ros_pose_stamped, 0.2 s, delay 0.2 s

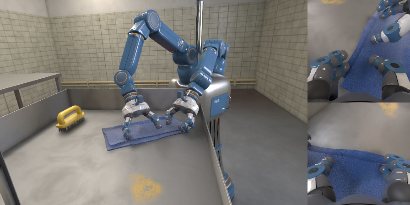R 288 -665 962, 66 -7 -75, -16 -99 -5, 101, tips 0 -63 116, 15 61 118, -15 61 117. L 335 -536 961, 8 -74 -67, -98 -19 10, 42, tips 0 33 116, 15 -32 117, -15 -32 117. Camera 812 -989 1275, -77 56 -32, 60 80 -4
right_pose: {position: {x: 0.2876, y: -0.6646, z: 0.9619}, orientation: {x: 0.931, y: -0.081, z: 0.356, w: 0.006}}
right_gripper: {position: 0.1008}
right_thumb: {thumb_x: 0.0000, thumb_y: -0.0627, thumb_z: 0.1160}
right_index: {index_x: 0.0151, index_y: 0.0608, index_z: 0.1175}
right_middle: {middle_x: -0.0150, middle_y: 0.0607, middle_z: 0.1175}
left_pose: {position: {x: 0.3349, y: -0.5357, z: 0.9607}, orientation: {x: 0.719, y: -0.563, z: 0.284, w: 0.292}}
left_gripper: {position: 0.0421}
left_thumb: {thumb_x: 0.0000, thumb_y: 0.0331, thumb_z: 0.1161}
left_index: {index_x: 0.0154, index_y: -0.0317, index_z: 0.1173}
left_middle: {middle_x: -0.0152, middle_y: -0.0316, middle_z: 0.1173}

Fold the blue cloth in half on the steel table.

right_pose: {position: {x: 0.2874, y: -0.6765, z: 0.9589}, orientation: {x: 0.931, y: -0.082, z: 0.356, w: 0.006}}
right_gripper: {position: 0.1006}
right_thumb: {thumb_x: 0.0000, thumb_y: -0.0622, thumb_z: 0.1160}
right_index: {index_x: 0.0151, index_y: 0.0612, index_z: 0.1175}
right_middle: {middle_x: -0.0151, middle_y: 0.0608, middle_z: 0.1175}
left_pose: {position: {x: 0.3353, y: -0.5363, z: 0.9582}, orientation: {x: 0.719, y: -0.563, z: 0.284, w: 0.292}}
left_gripper: {position: 0.0424}
left_thumb: {thumb_x: 0.0000, thumb_y: 0.0335, thumb_z: 0.1161}
left_index: {index_x: 0.0157, index_y: -0.0313, index_z: 0.1174}
left_middle: {middle_x: -0.0156, middle_y: -0.0319, middle_z: 0.1177}
